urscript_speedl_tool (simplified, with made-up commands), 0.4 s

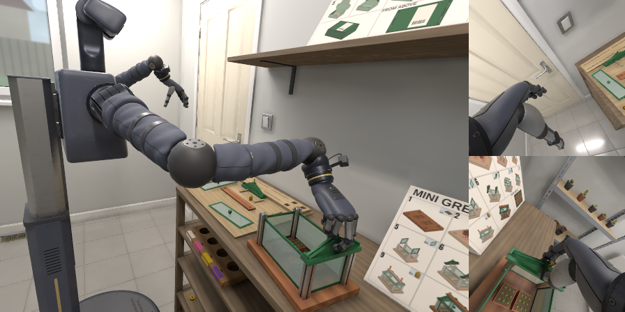R 265 322 487, 2 100 -3, 41 -4 -91, 11, tips 16 33 124, 24 59 125, 6 59 125, -10 43 56, -22 42 51. L -297 96 1270, 0 100 0, -79 0 -61, 96, tips 15 12 123, 21 -106 124, 4 -106 125, -13 -107 122, -28 -104 102. Base. Camera 484, 2 26 96, 100 -8 0

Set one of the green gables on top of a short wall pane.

right: speedl(in_tool([0.000, 0.000, 0.000, 0.00, 0.00, 0.00]), a=5)
right: rq_move(217)
right: set_thumb([-0.006, -0.049, 0.016])
right: set_index([0.005, 0.027, 0.006])
right: set_middle([0.000, 0.023, 0.008])
right: set_ring([0.000, 0.000, 0.000])
right: set_little([0.000, 0.000, 0.000])
left: speedl(in_tool([0.000, 0.000, 0.000, 0.00, 0.00, 0.00]), a=5)
left: rq_move(0)
left: set_thumb([0.000, 0.000, 0.000])
left: set_index([0.000, 0.000, 0.000])
left: set_middle([0.000, 0.000, 0.000])
left: set_ring([0.000, 0.000, 0.000])
left: set_little([0.000, 0.000, 0.000])
set_base([0.000, 0.000, 0.000])
